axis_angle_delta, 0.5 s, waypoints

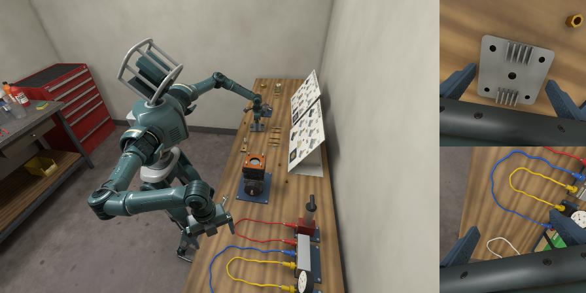R 452 -483 309, 12 -1 -99, 82 57 9, 110. L 425 568 31, 0 0 -100, -16 99 0, 110. Base. Camera 634 -824 992, -27 73 -63, 96 28 -9

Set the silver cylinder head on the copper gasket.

right position: 0.0 0.0 0.0
left position: 0.0 -0.1 -1.5; rotation: 1.00 -0.03 0.08 0.4
base: 0.0 0.0 0.0
